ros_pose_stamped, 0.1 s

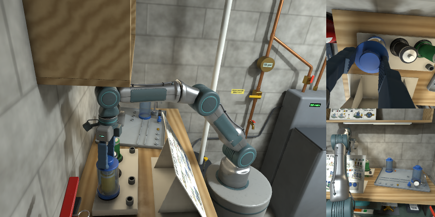R 476 462 192, 0 1 -100, 29 -96 -1, 53. Base. Camera 51 1014 720, 34 -84 -42, -91 -40 7
pose: {position: {x: 0.4760, y: 0.4621, z: 0.1918}, orientation: {x: -0.989, y: -0.145, z: 0.000, w: 0.003}}
gripper: {position: 0.0535}
base: {forward: 0.0000, left: 0.0000, turn_left: 0.000}

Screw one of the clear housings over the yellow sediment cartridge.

pose: {position: {x: 0.4778, y: 0.4640, z: 0.1910}, orientation: {x: -0.984, y: -0.177, z: -0.001, w: 0.003}}
gripper: {position: 0.0315}
base: {forward: -0.0001, left: -0.0001, turn_left: 0.000}
